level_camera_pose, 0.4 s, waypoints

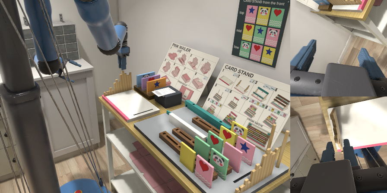R -138 483 1381, 0 100 0, 52 1 -85, 23. L -428 536 1415, 86 50 11, -38 77 -52, 94. Base. Camera 666, 0 44 90, 100 1 0
R465621595500600500552501415023 L393634604586550511462577448094 B500500500

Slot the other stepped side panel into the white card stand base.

R489615564503600508552505415026
